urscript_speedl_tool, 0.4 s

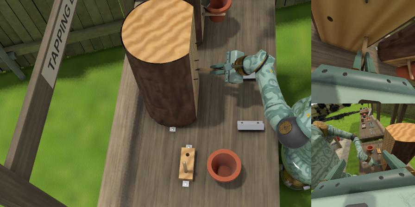R 178 852 955, -9 37 -92, -100 -5 7, 110. L 44 1237 775, -74 60 32, 12 -35 93, 11. Base. Camera 1384, -13 88 46, 99 14 0

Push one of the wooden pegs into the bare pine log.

speedl(in_tool([0.000, 0.000, 0.000, 0.00, 0.00, 0.00]), a=5) # right
rq_move(0) # right
speedl(in_tool([0.017, 0.002, 0.019, 0.00, 0.00, 0.00]), a=5) # left
rq_move(255) # left
set_base([0.000, 0.000, 0.000])
